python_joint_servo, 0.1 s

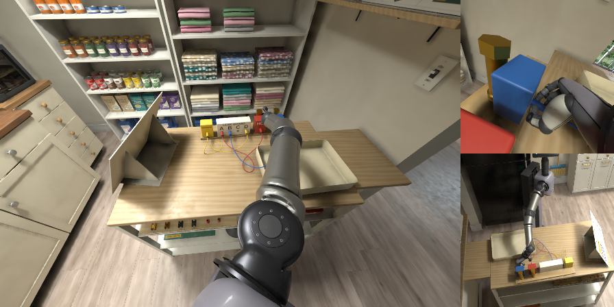R joints 83 83 49 36 78 49 -48, 219 -804 886, 26 -41 -88, -84 -54 0, 2, tips 14 28 89, 16 48 91, 6 37 53, -8 36 47. Torso joints 802. Base. Head -58 49. Camera 89 -66 1472, 35 -56 -75, -85 -52 0
arm.servo_j([1.448, 1.451, 0.848, 0.634, 1.366, 0.855, -0.840])
arm.gripper.move(0.002)
arm.move_thumb(0.014, 0.028, 0.089)
arm.move_index(0.016, 0.048, 0.091)
arm.move_middle(0.006, 0.037, 0.053)
arm.move_ring(-0.008, 0.036, 0.047)
torso.move(0.802)
base.move(0.000, 0.000, 0.000)
head.move(-1.020, 0.852)

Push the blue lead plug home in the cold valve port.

arm.servo_j([1.367, 1.397, 0.844, 0.545, 1.485, 0.824, -0.891])
arm.gripper.move(0.000)
arm.move_thumb(0.017, 0.045, 0.080)
arm.move_index(0.019, 0.030, 0.079)
